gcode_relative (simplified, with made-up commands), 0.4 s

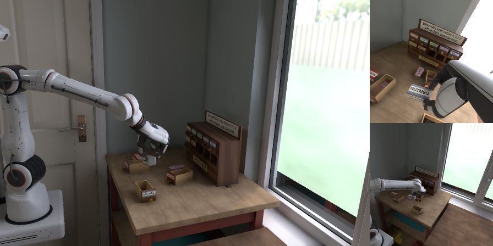R 547 -69 144, 0 29 -96, 100 4 1, 17, tips 21 39 176, 22 91 177, 10 63 89, -14 60 80, -31 59 73. Base. Camera 192 -1229 600, 39 89 -25, 92 -39 3

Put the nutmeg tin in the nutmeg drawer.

G91 G1 X-38.4 Y-75.2 Z-2.7 A-3.7 B-0.2 C0.8 S1.7
